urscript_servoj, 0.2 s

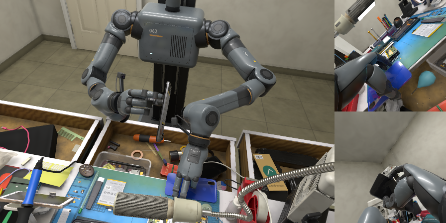R joints 42 25 -33 87 -13 20 119, 631 64 375, -1 100 3, 73 -2 68, 34, tips 17 16 120, 27 86 121, 6 46 63, -14 43 56. L joints 58 52 -56 94 43 -62 50, 714 160 128, 11 1 -99, -99 13 -11, 80, tips 17 1 124, 28 -96 125, 6 -94 125, -13 -42 58. Torso joints 442. Camera 1085 138 767, -73 -9 -68, -17 98 6
servoj([0.7368, 0.4379, -0.5835, 1.5119, -0.2276, 0.3436, 2.0795]) # right
rq_move(166) # right
set_thumb([0.017, 0.016, 0.120]) # right
set_index([0.027, 0.086, 0.121]) # right
set_middle([0.006, 0.046, 0.063]) # right
set_ring([-0.014, 0.043, 0.056]) # right
servoj([1.0108, 0.9112, -0.9773, 1.6413, 0.7588, -1.0740, 0.8646]) # left
rq_move(43) # left
set_thumb([0.017, 0.001, 0.124]) # left
set_index([0.028, -0.096, 0.125]) # left
set_middle([0.006, -0.094, 0.125]) # left
set_ring([-0.013, -0.042, 0.058]) # left
set_torso([0.442])

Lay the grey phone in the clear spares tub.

rq_move(207) # right
set_thumb([0.018, 0.024, 0.116]) # right
set_index([0.026, 0.068, 0.118]) # right
set_middle([0.006, 0.045, 0.064]) # right
set_thumb([0.017, 0.001, 0.123]) # left
set_index([0.028, -0.095, 0.125]) # left
set_middle([0.006, -0.095, 0.125]) # left
set_ring([-0.013, -0.040, 0.065]) # left
